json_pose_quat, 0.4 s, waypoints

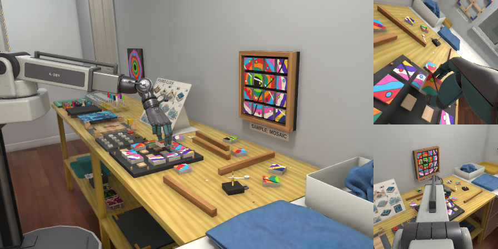R 624 -290 895, 1 0 -100, 30 -95 1, 46, tips 15 15 122, 24 75 123, 6 76 123, -8 29 65, -17 31 57. Base. Camera 448 -1498 1289, 21 94 -26, 97 -23 -4
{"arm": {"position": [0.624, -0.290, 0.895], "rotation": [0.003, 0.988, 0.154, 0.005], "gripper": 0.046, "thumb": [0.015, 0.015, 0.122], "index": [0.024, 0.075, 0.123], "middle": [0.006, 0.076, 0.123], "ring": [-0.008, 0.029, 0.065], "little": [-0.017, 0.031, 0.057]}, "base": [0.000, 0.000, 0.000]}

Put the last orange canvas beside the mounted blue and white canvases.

{"arm": {"position": [0.630, -0.242, 0.864], "rotation": [-0.003, 0.990, 0.140, 0.004], "gripper": 0.031, "thumb": [0.017, 0.040, 0.116], "index": [0.023, 0.061, 0.121], "middle": [0.006, 0.063, 0.119], "ring": [-0.008, 0.028, 0.064], "little": [-0.016, 0.031, 0.058]}}
